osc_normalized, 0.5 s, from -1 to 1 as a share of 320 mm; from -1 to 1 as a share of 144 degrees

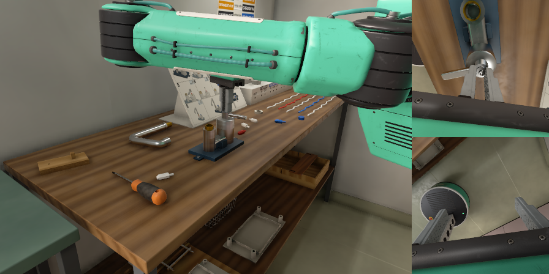R 442 -520 326, 0 0 -100, 0 -100 0, 110. L 525 213 127, 0 -2 -100, 100 9 0, 14. Base. Camera -168 676 351, 81 -46 -36, -49 -87 1

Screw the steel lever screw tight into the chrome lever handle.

[0.000, 0.000, 0.000, 0.000, 0.000, 0.000, -1.00, 0.002, -0.001, 0.000, 0.000, 0.005, 0.439, 0.75, 0.000, 0.000, 0.000]
